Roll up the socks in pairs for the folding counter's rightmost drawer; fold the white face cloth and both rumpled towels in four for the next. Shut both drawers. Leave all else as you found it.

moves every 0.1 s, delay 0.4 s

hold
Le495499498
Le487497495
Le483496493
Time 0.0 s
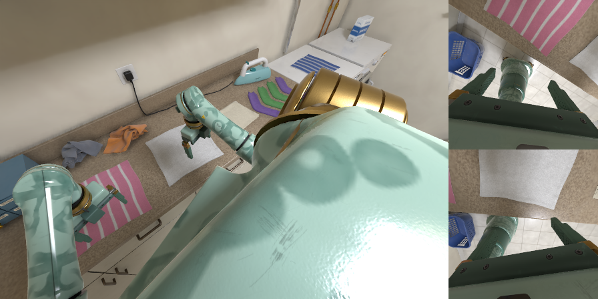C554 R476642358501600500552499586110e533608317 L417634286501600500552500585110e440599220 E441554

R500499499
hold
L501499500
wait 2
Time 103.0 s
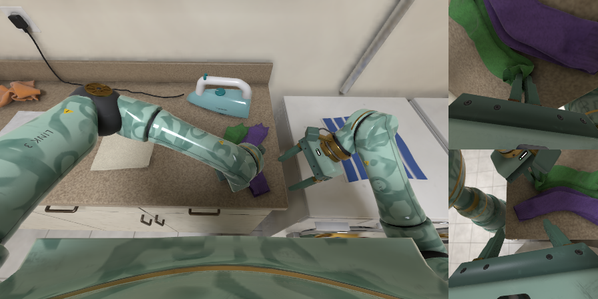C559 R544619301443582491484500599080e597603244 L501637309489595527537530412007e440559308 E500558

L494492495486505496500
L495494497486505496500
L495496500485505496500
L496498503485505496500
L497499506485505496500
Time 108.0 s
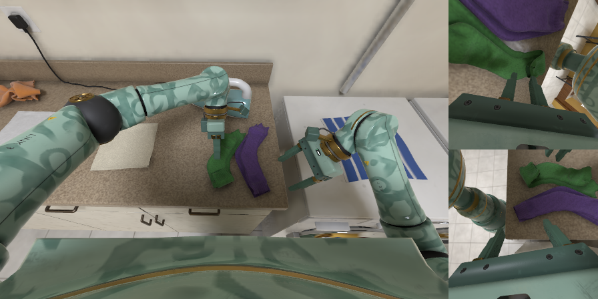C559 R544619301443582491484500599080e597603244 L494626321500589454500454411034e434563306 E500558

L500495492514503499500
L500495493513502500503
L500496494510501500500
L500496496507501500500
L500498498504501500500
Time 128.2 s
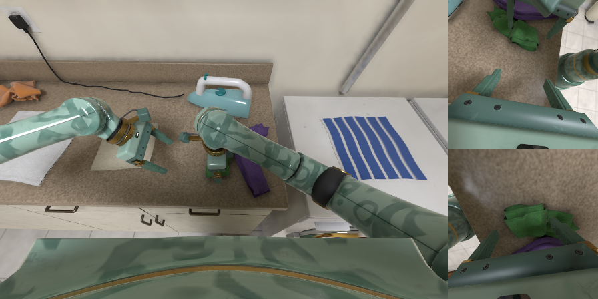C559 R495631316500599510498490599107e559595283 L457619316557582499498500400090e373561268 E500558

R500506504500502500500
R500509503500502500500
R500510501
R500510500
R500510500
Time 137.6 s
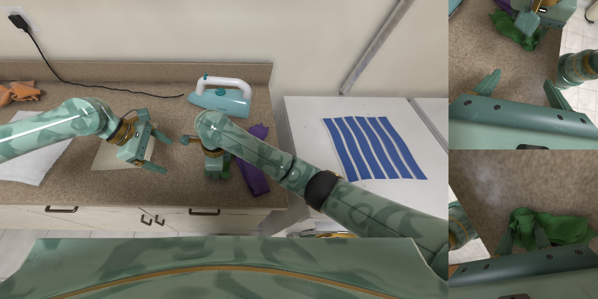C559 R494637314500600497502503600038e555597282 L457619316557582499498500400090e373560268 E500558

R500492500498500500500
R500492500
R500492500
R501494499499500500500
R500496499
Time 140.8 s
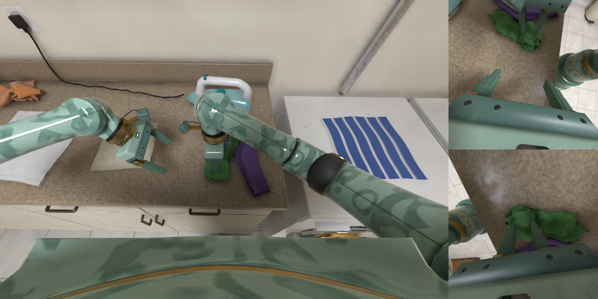C559 R494630316499599489502511599031e556590289 L457619316557582499498500400090e373560268 E500558

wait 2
R500501499
R500503499501500500500
R500504500502500500500
R500505500503500500500
R500505500503500499500
R501506499503500499500
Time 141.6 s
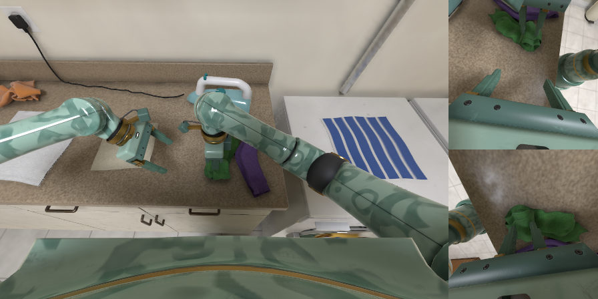C559 R494630316499599490502510599028e556590289 L457619316557582499498500400090e373560268 E500558

R500505499
R500503500501500500500
hold
hold
hold
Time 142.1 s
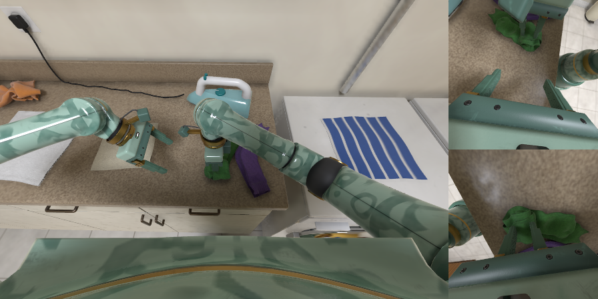C559 R494633316500600494502506600028e556592287 L457619316557582499498500400090e373560269 E500558

hold
hold
R500500500500500500492
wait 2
R501500499500500500503
R501500499500500500496
hold
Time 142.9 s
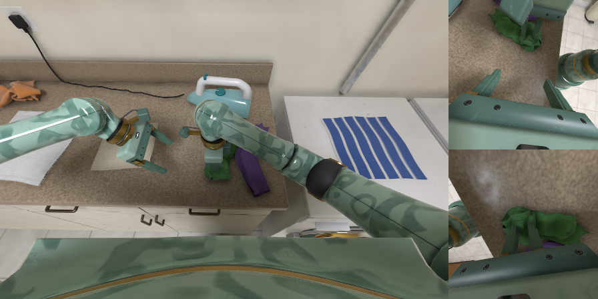C559 R494633317500600495502505600020e556592287 L457619316557582499498500400090e373560268 E500558

R500499500
hold
R500499500501500500493
R500500500
R500500500500500500503
hold
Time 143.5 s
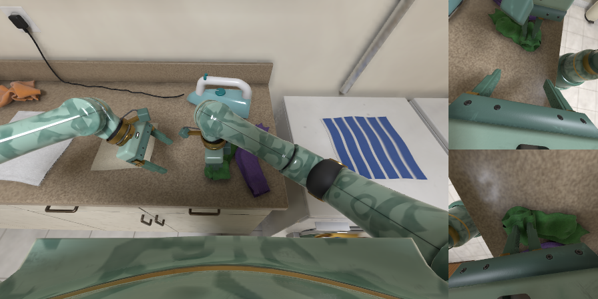C559 R494633317500600495502505600016e556592287 L457619316557582499498500400090e373560268 E500558

hold
hold
R500500500500500500494
R500500500500500500494
hold
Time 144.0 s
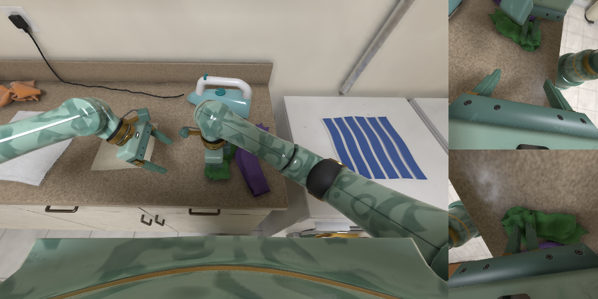C559 R494633317500600495502505600012e556592287 L457619316557582499498500400090e373560268 E500558

R501499500500500501503
R501499500500500501495
hold
hold
hold
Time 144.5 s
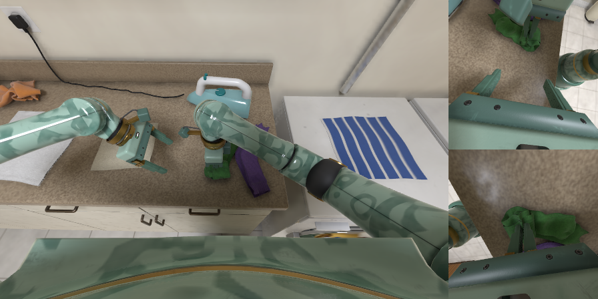C559 R494633317500600495502505600006e556592287 L457619316557582499498500400090e373560268 E500558

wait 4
R500498499
R500496497499500500500
R500493495498501499500
R500490495497501499500
R500489494497501500500
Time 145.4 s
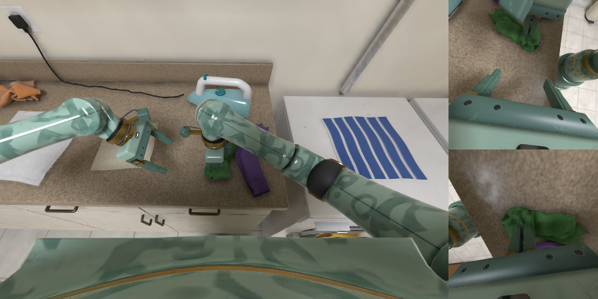C559 R494633317499600495502505600004e557592287 L457619316557582499498500400090e373560268 E500558

R500488493497502500500
R500488492496502500500
R500488492496502500500
R499488492496502500500
R499489492495502500500e504487511
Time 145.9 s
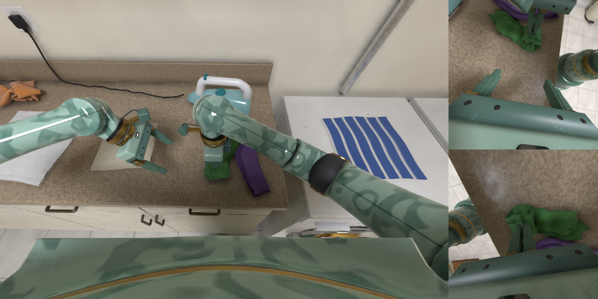C559 R494628314500600491504509600004e558589289 L457619316557582499498500400090e373560268 E500558

R499490492495502500500
R499491492495502500500
R498493493496502500500
R498494495497502501500
R499497497
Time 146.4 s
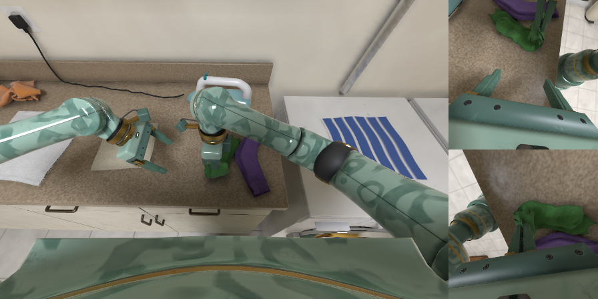C559 R493623310499599484508516598004e560584294 L457619316557582499498500400090e373560268 E500558

hold
hold
hold
hold
hold
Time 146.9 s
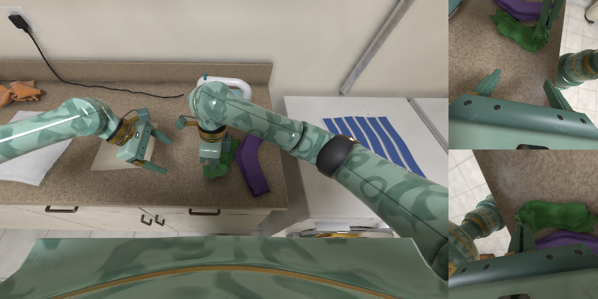C559 R492620308498598479510521597004e560582296 L457619316557582499498500400090e373560268 E500558

R500501498
R500502496501501500500
R499504494502502499500
R498506493502502499500
R498507492502502500500
R498507491503502500500
R499507492502502500500
R498508492501503500500
R498510493500503500500
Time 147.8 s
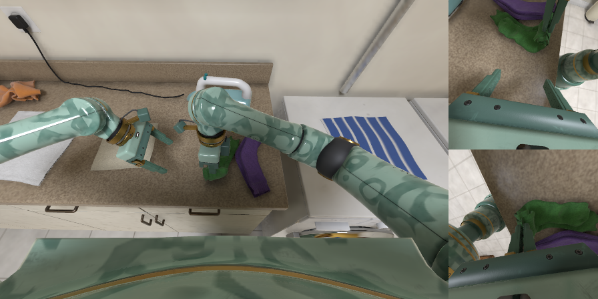C559 R492623306498598482512518598004e560584294 L457619316557582499498500400090e373560269 E500558

R499510494499502500500
R500509497497502501500
R500508499495502501500
R500506501491502502500e497505495
R500504504488502503500
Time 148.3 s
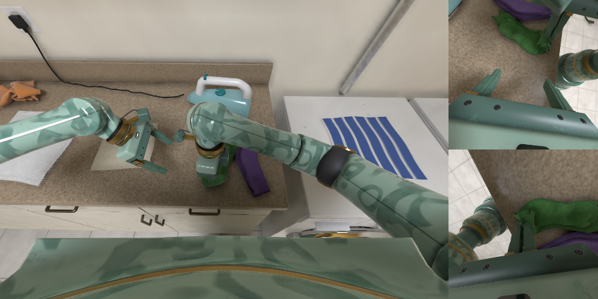C559 R491627302498599484516516597004e560588291 L457619316557582499498500400090e373560268 E500558

R501502507487502503500
R502501508487502503500
R502501508486502503500
R502501508486501503500
R501502508487501503500
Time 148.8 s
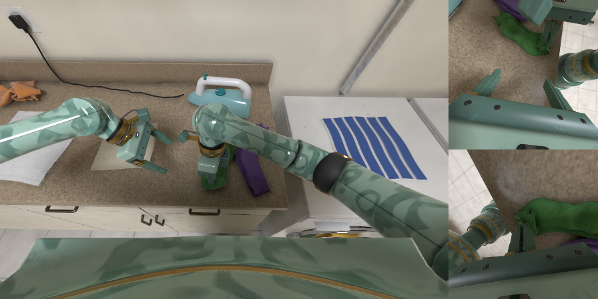C559 R491631303494595470519531593004e559589290 L457619316557582499498500400090e373560269 E500558

R502503507487501503500
R502504507487500503500
R502504507488500502500
R502504507489500502500
R502503507490500502500
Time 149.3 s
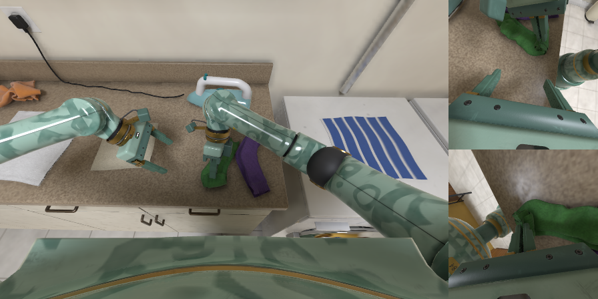C559 R492632307488584448519554582004e555586292 L457619316557582499498500400090e373560268 E500558

R501503505492500502500
R501502503495500501500
R501501501498500500500
hold
hold
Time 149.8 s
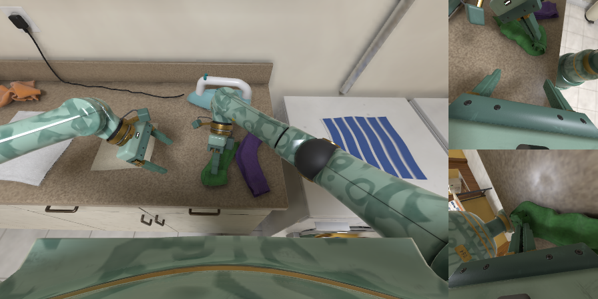C559 R493634310485571431516571569003e547582294 L457619316557582499498500400090e373560268 E500558

hold
R500501501503500499510
R500501502507500499508
R500501502509501499497
R501501502509501499505
R501501503509500498500
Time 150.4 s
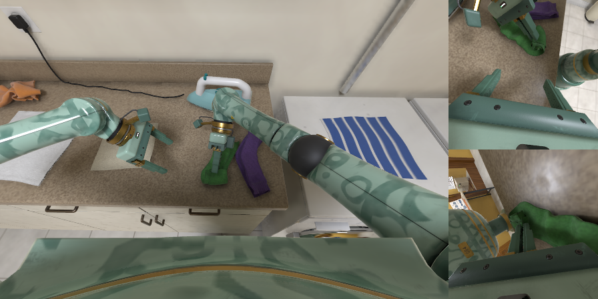C559 R493634311484569429515573567007e546581295 L457619316557582499498500400090e373560268 E500558

R501502503510500497505e507508495
R501502503511500497500
R501501503512500498504
R501500503512500498500
R501501503510500498500
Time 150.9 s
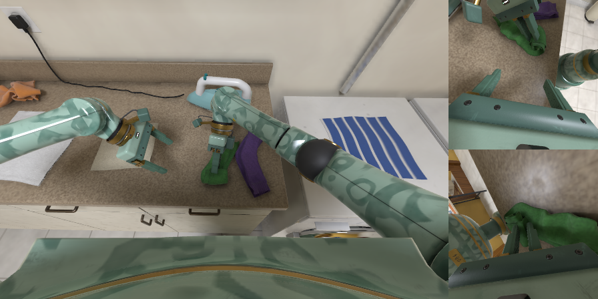C559 R493635313486580441518560578021e551585293 L457619316557582499498500400090e373561268 E500558

R500500502506500498500
hold
hold
hold
R500498500501500500500
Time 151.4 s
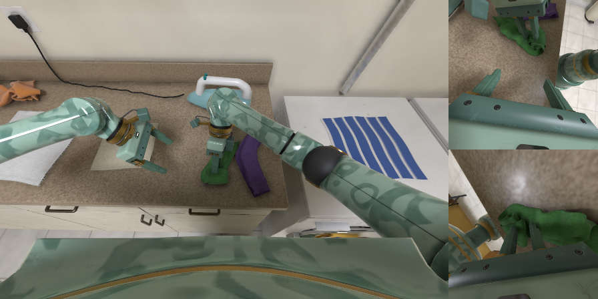C559 R494636314490590458520543588025e555587291 L457618316557582499498500400090e373560268 E500558

R501495501
R501492501503499500500
R501490502504499500503
R500489501505500499500
R500490499507500498506
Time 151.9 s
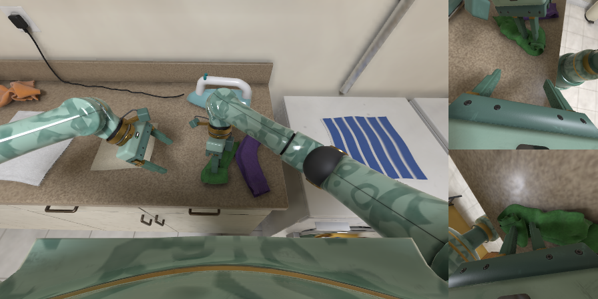C559 R494635315491591459521542588025e555587292 L457619316557582499498500400090e373560268 E500558

R500492495509500498500
R499493493511500498505
R498494491513500497500
R498494491513500497505
R499494490513500497500e504503497
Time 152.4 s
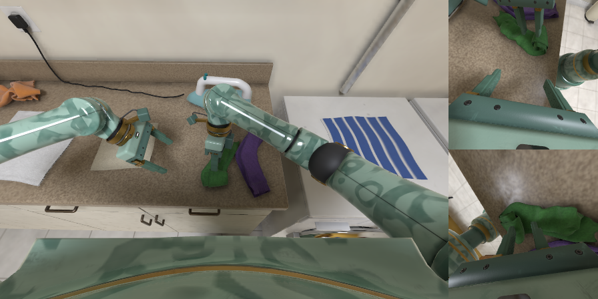C559 R494630314493595470521531593033e559586293 L457619316557582499498500400090e373560268 E500558

R499494491513500497505
R498495491513500497500
R498495492512500497500
R499496493509500498500
R500497495506500499500
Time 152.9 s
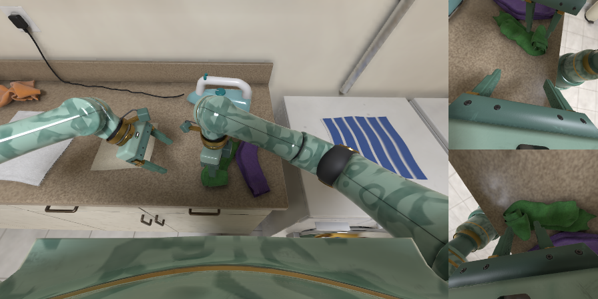C559 R493627310498600494522507597048e561587292 L457619316557582499498500400090e373560268 E500558

R500498498503500499500
R500499499501500499503
hold
R500500500
hold
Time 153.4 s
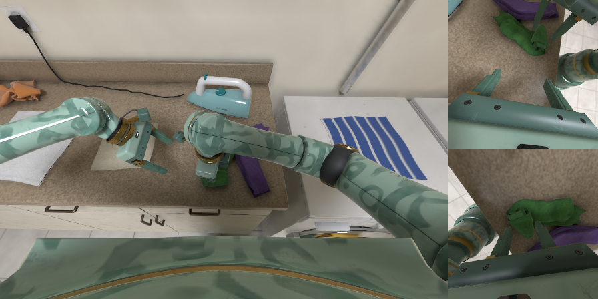C559 R492625307501600508522491597048e561586292 L457619316557582499498500400090e373560269 E500558

hold
hold
R500500498503499500500
R500501497506498500503
R501503496509496499500
R501504496512495498500
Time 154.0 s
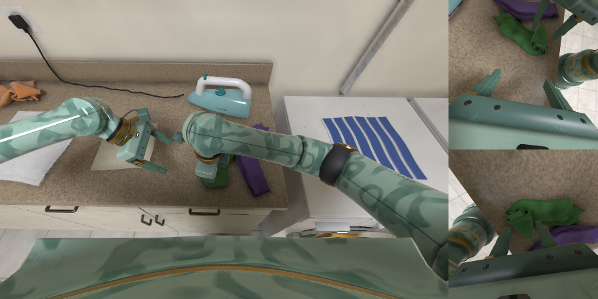C559 R492625307502600508522491597051e561586293 L457619316557582499498500400090e373560269 E500558

R501504495515494498500e500509492
R501504495516494498505e500510491
R501504495516494498500
R501504495514495498500
R500502497509497499500e499517481
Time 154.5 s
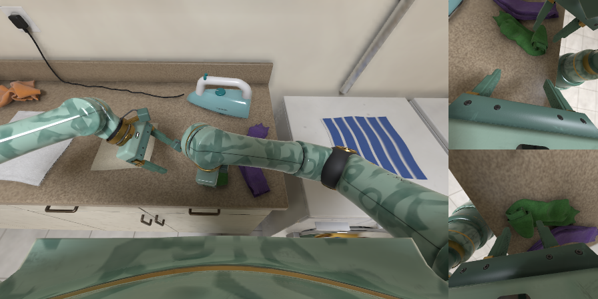C559 R492627306502597523516476596054e561589290 L457619316557582499498500400090e373560268 E500558

Re496527469
Re493529463
Re491526463
Re489522463
Re488519464
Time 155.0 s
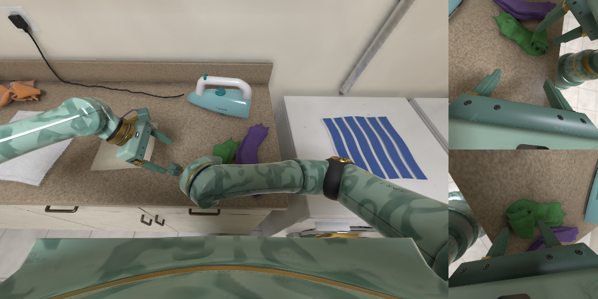C559 R492628304502590544507455589059e561597282 L457619316557582499498500400090e373560268 E500558

Re487515466
Re487513468
R500500500501500500500e487510471
R501503500504499499500e500504488
R500507500508498499500e514498509
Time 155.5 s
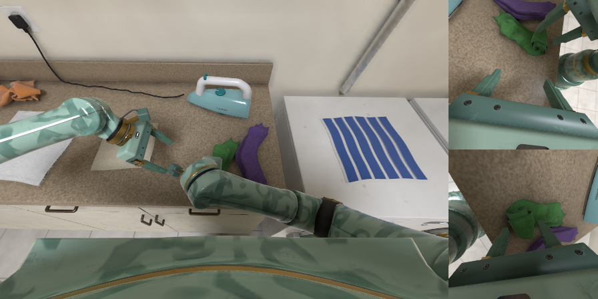C559 R492628304502590544507456589059e555607263 L457619316557582499498500400090e373560269 E500558

R501510501508498499500
R501512503506499500500
R500510503e507499503
R500507502502500500500e503500498
R500504501e501500498
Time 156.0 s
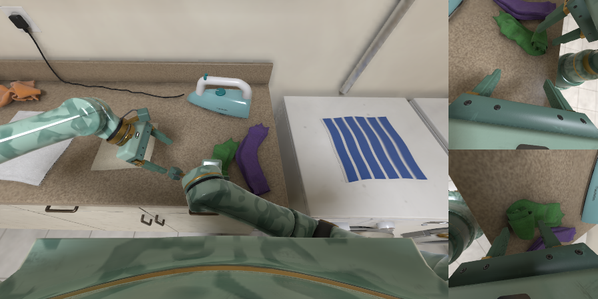C559 R493630304503586551505449586059e557609260 L457619316557582499498500400090e373560269 E500558

Re501500499
hold
hold
hold
hold
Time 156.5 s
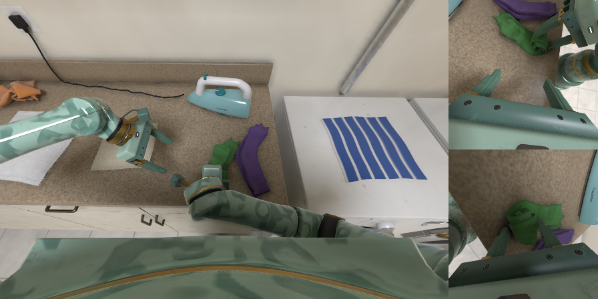C559 R493635305503584554504445584059e559609260 L457619316557582499498500400090e373560269 E500558

R500501500500500500497
R500502500500500500493
hold
R500501500501500500493
R500501500
R500501500500500500497
R500501500
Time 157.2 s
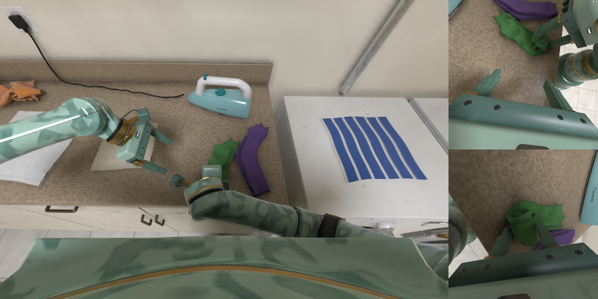C559 R493635305503584554504446584052e559609260 L457619316557582499498500400090e373560269 E500558

R500501500500500500494
R501501500
R501501500500500500497
R500501500
R500502500500500500494
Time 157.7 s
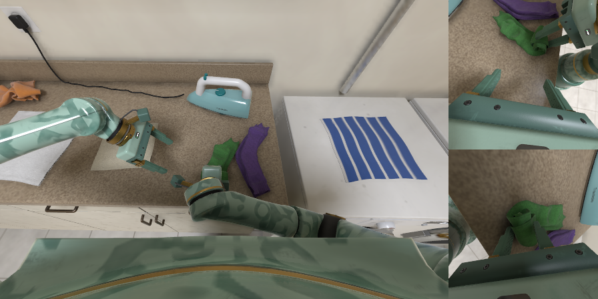C559 R493636305503584555504445583036e559609260 L457619316557582499498500400090e373560269 E500558

hold
R500501500500500500497
R500501500
R500501500500500500494
R500501500
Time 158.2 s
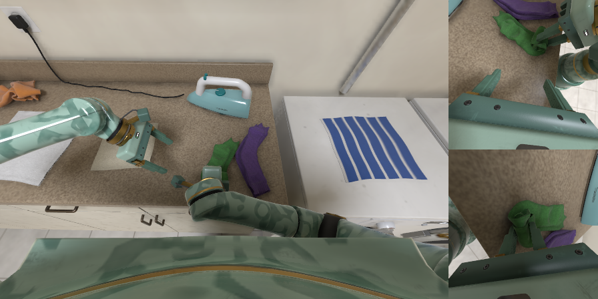C559 R493637305503584555504445583027e560609261 L457619316557582499498500400090e373560269 E500558

R500502500500500500496
hold
hold
R500501501500500500494
hold
